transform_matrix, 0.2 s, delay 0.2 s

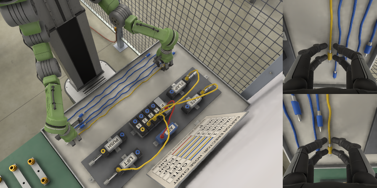R 470 -361 31, 0 3 -100, 100 -1 0, 9, tips 18 -13 145, 18 11 144, -18 12 144, -18 -12 144. L 471 271 29, 0 -3 -100, -100 -1 0, 13, tips 18 15 146, 18 -14 146, -18 -13 146, -18 15 145. Base. Camera 881 -294 1159, -29 28 -91, 67 74 1
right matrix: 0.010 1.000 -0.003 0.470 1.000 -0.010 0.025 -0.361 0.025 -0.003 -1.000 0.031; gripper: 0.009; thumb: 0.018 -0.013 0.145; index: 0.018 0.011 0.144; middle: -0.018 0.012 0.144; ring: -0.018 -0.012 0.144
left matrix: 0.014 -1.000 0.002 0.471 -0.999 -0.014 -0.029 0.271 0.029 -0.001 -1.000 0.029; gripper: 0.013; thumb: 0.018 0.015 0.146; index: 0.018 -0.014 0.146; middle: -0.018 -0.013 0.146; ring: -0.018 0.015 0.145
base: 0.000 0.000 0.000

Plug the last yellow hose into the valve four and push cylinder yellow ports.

right matrix: 0.010 1.000 -0.004 0.469 1.000 -0.010 0.025 -0.362 0.025 -0.004 -1.000 0.017; gripper: 0.016; thumb: 0.018 -0.016 0.147; index: 0.018 0.016 0.147; middle: -0.018 0.016 0.147; ring: -0.018 -0.016 0.147
left matrix: -0.009 -1.000 0.000 0.475 -1.000 0.009 -0.020 0.272 0.020 0.000 -1.000 0.017; gripper: 0.017; thumb: 0.018 0.017 0.147; index: 0.018 -0.017 0.147; middle: -0.018 -0.016 0.147; ring: -0.018 0.016 0.147
